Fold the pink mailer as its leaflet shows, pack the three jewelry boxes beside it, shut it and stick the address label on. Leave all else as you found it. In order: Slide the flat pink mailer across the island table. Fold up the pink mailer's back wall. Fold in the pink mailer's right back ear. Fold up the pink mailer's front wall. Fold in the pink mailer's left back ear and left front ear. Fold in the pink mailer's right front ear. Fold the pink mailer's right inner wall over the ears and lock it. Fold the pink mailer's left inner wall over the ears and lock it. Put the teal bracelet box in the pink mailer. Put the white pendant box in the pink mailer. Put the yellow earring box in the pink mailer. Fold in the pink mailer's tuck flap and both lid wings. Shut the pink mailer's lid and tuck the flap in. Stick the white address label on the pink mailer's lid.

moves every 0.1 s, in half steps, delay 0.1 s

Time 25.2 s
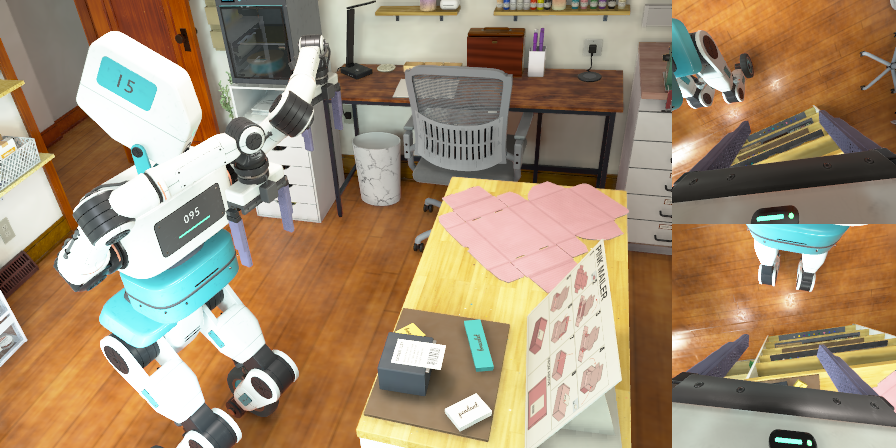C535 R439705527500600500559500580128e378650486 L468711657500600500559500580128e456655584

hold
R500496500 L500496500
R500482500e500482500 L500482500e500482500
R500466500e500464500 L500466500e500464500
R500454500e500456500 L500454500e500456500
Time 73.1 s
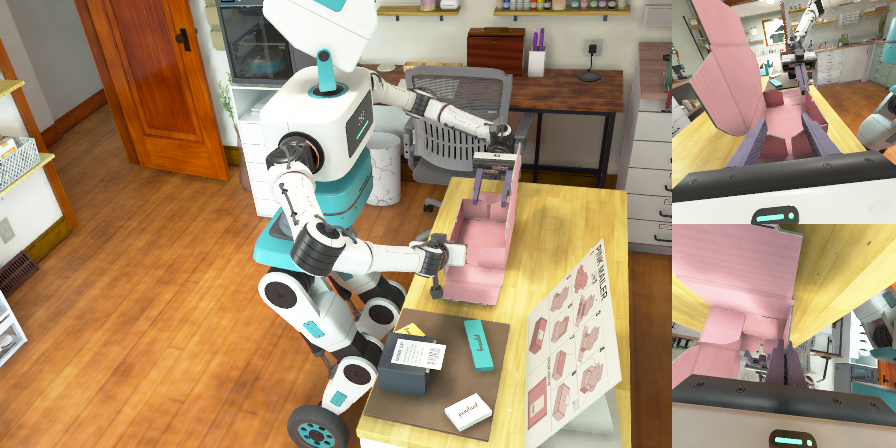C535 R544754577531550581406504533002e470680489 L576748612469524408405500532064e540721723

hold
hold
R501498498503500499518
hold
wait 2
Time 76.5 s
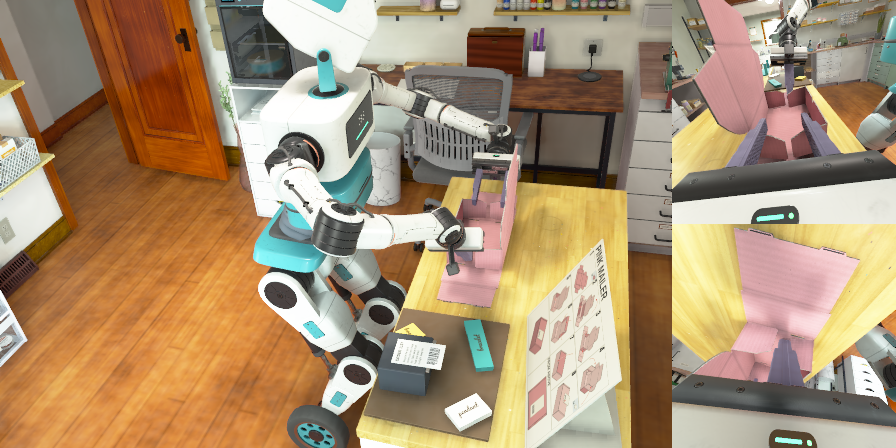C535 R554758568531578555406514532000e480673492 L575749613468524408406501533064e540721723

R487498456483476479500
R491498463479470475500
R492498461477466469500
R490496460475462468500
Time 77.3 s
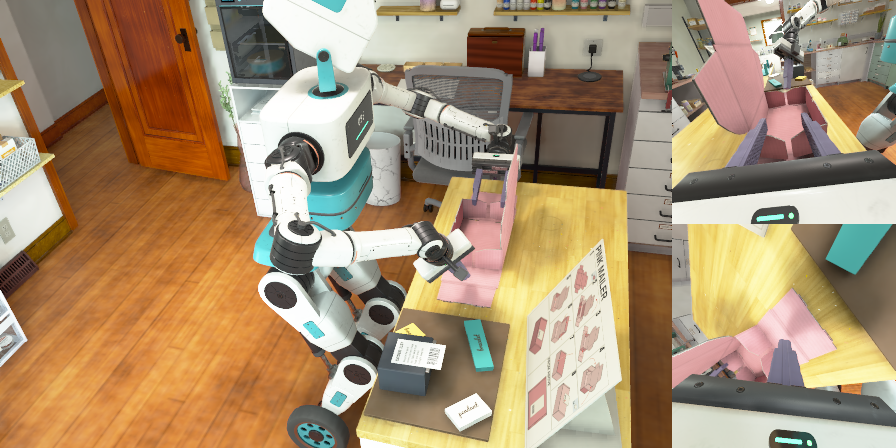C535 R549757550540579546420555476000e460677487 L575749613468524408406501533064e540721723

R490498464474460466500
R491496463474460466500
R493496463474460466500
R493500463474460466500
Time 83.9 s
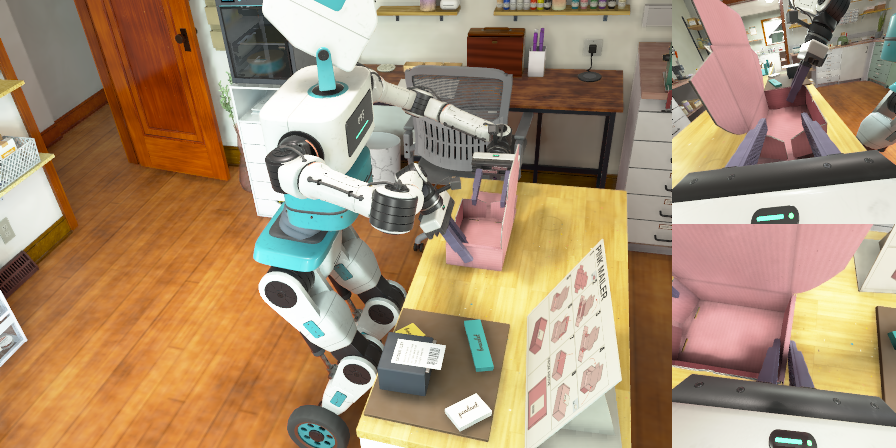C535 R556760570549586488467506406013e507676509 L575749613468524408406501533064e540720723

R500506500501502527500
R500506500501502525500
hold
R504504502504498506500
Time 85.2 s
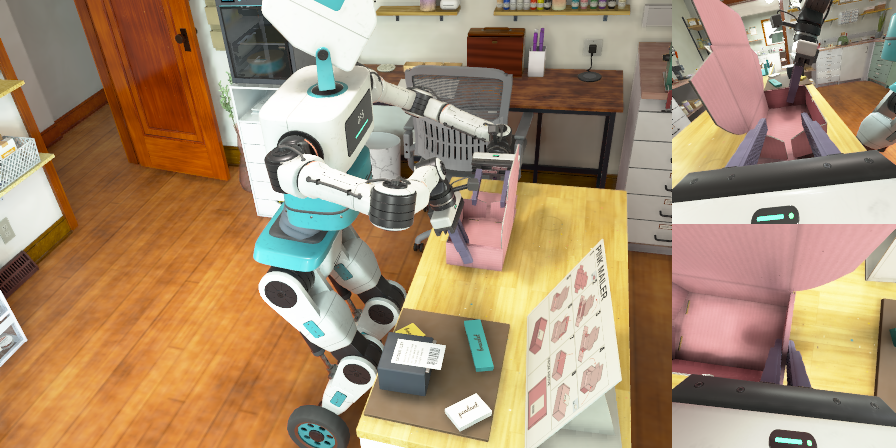C535 R555761570534594490466503406010e507675510 L575749613468524408406501533064e541720723

hold
R503520504506496501505
hold
hold
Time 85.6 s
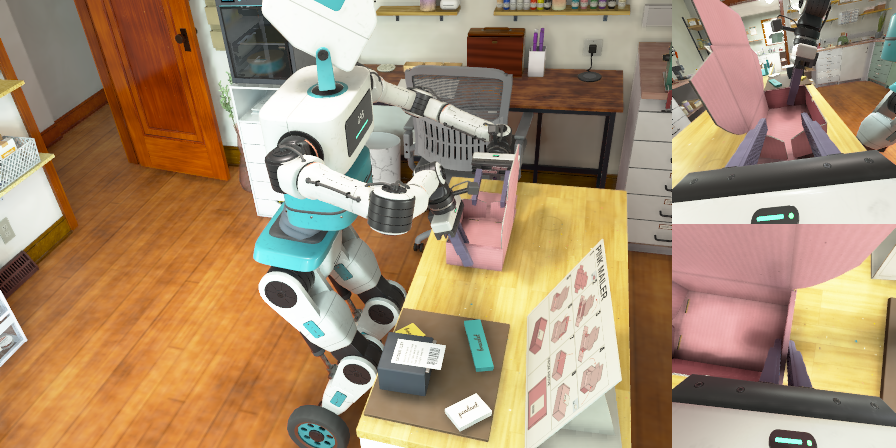C535 R555763570534594492467505406011e506676509 L575749613468524408406501533064e540720723

R501502503497500501490 L504502524512502499460
R500492500492502503500 L514484546522502495500
R500490500494502504500 L522492561528502491500
R501492498 L520518556532502489500
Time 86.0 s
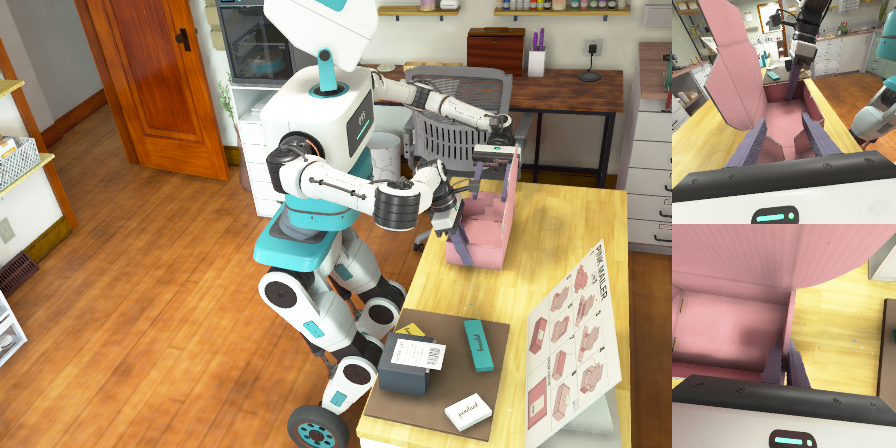C535 R555763570532594488466500406008e509676511 L577747619468534412406500534065e541716726

L509542524529502490500
L496548489521502492500
R500500500501500498500 L485532462512500494500
L483514457504500500500
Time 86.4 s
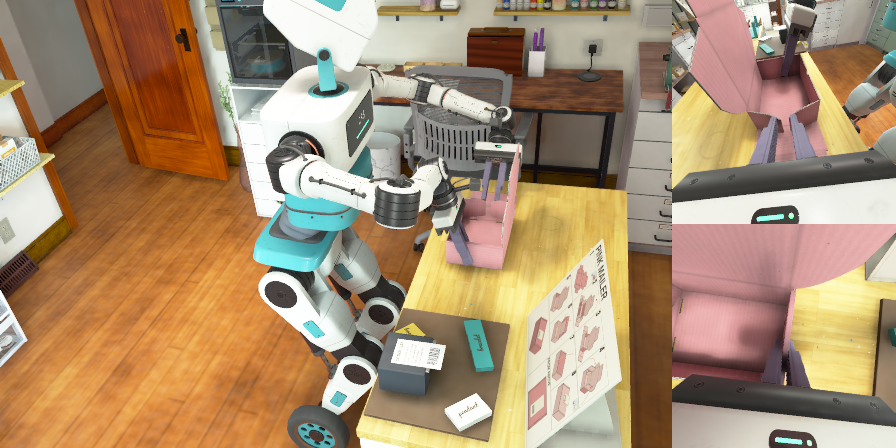C535 R555762570531594487465499406008e509675512 L578755622470552420406500535023e543711727

L496498489507500508500
L513494528516498517476
L515492543528496529500
L512488535536496541500
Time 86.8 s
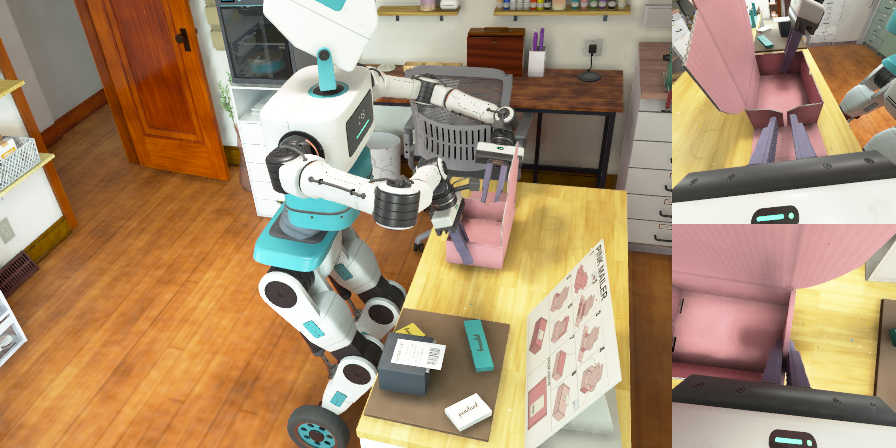C535 R555762570532594488465500406008e509675511 L578755622466557425406488533024e546711724

L511486527542496546500
L510486525545496546500
L510486527543494545500
L510486531541488544500
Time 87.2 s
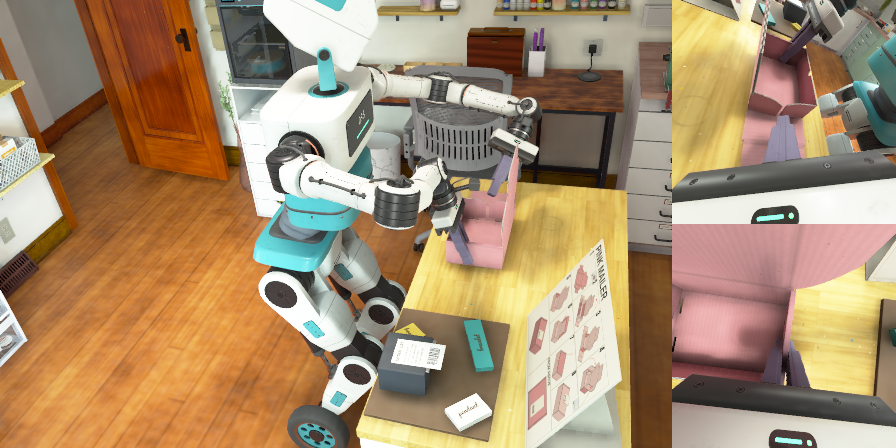C535 R555762570532594488465500406008e509675511 L581752628448563442417449520000e555707714

L512490541536474537500
L513496548530460525500
L515502553520450509500
L515506553512444494500
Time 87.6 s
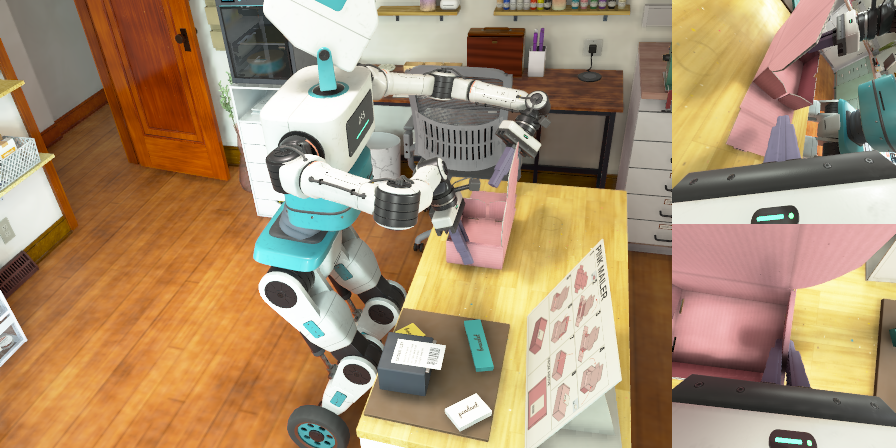C535 R555762570532594488465500406008e509675511 L583750637445563445431429487000e558703712

L514510551505440485500
L513510548500440478500
L511512547499442475500
L510518545498446477500
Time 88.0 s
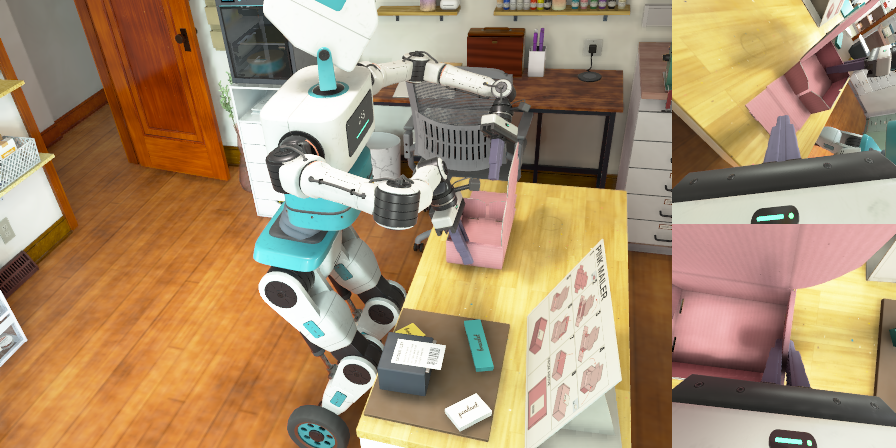C535 R555762570532594488465500406008e509675511 L586752649482570430436438454000e540697736

R500498500505500498500 L510542536498456481500
R500498500512500494500 L508560526500468487500
R501500498514500493500 L507544514500482491500
R498500499513500495500
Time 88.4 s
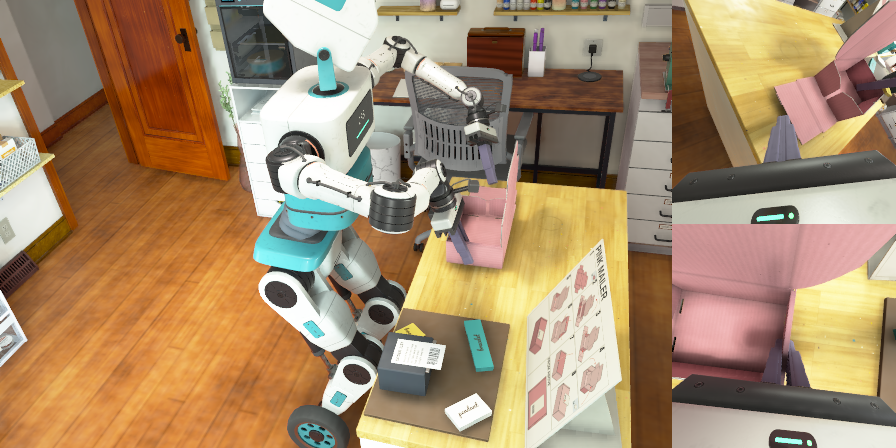C535 R555762570534594493465505406008e507676509 L587761656512570429445445437000e526686747

R498500499513500495500e474500479
R499500497513500495500
hold
hold
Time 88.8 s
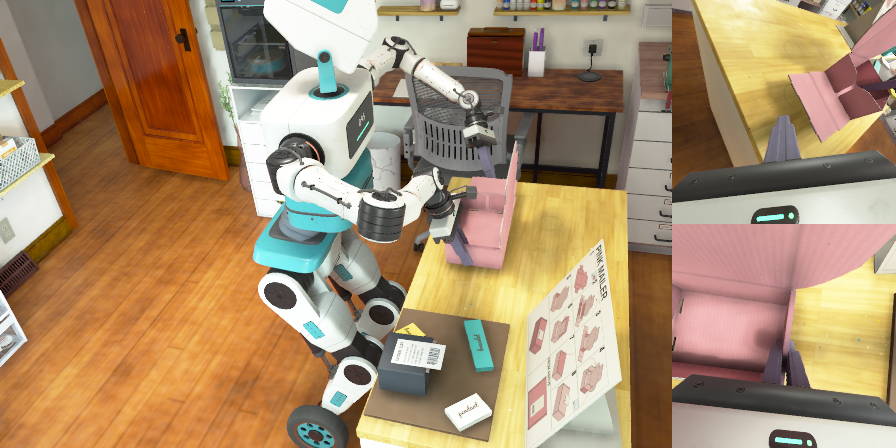C535 R555762569537593501466515407008e501677504 L588762656513569429445446436000e525687748

L500502500
hold
hold
hold
hold
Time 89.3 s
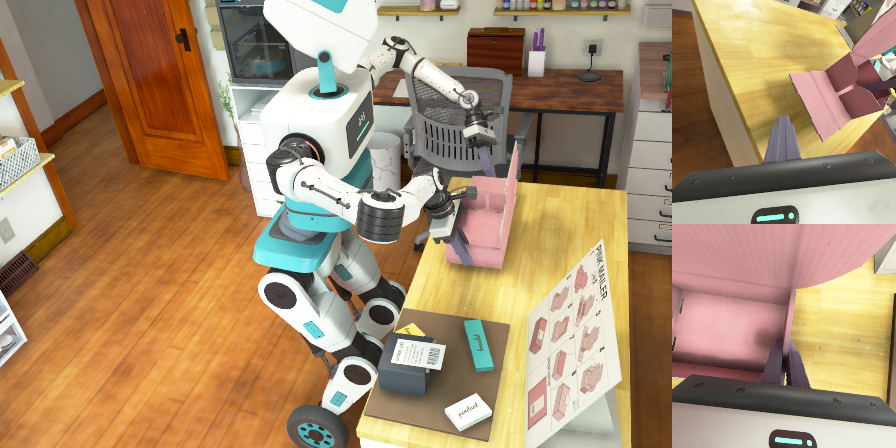C535 R555762569537593501466515407008e500677503 L588762656513569429445446436000e525686748

R498500499
hold
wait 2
L492492481500498500500
L483484461
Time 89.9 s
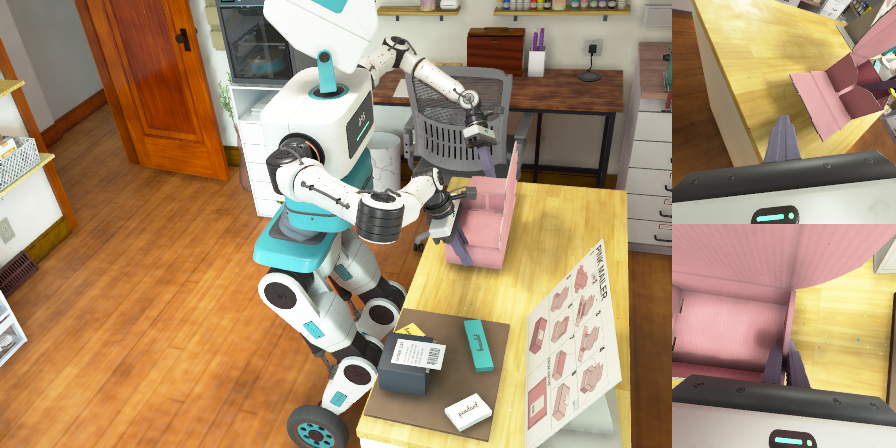C535 R555762569537593501466515407008e500677503 L588762656513569429445446436000e525687748

L485476462
L488468474
L492460485497500501500
L494458488496502503500
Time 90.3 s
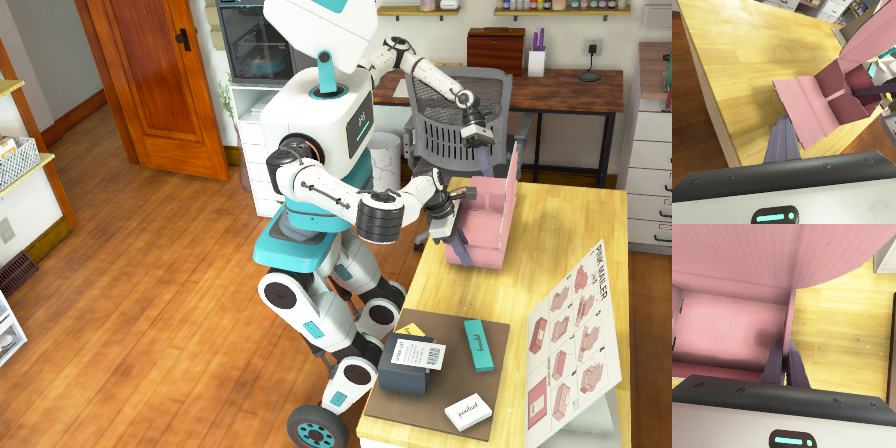C535 R555762569537593501466515407008e500677503 L585757649514569429446446436000e526686748

R501498503500500500500 L493456481496504503500
R501500503495500502500 L490456473496504500500
R501500503489500504500 L487464463496502500500
R501500503485500504500 L485474453497502501540
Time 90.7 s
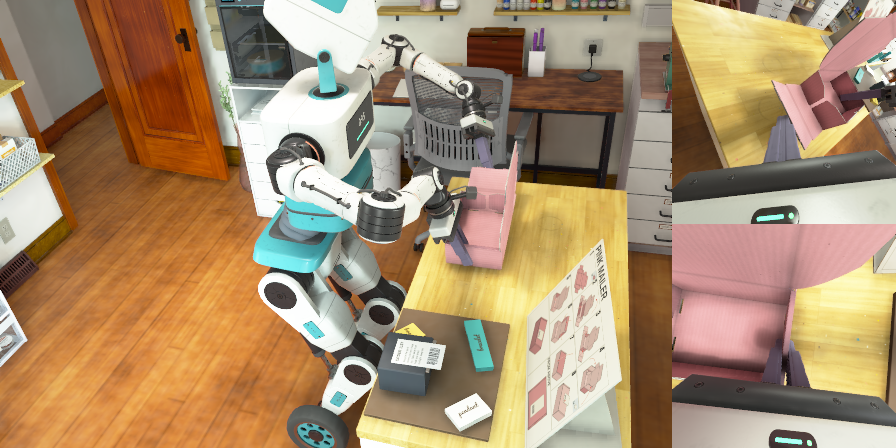C535 R555762569536593500466513407008e501676504 L583748645512568427445444438000e525685748

R503500504484500506500 L482490445500500500540e527514484
R503500504486500507500 L479502441503498499540e531516481
R501498503492500503500 L470506446500500500540e522522486
L461508455495504502540e514518489
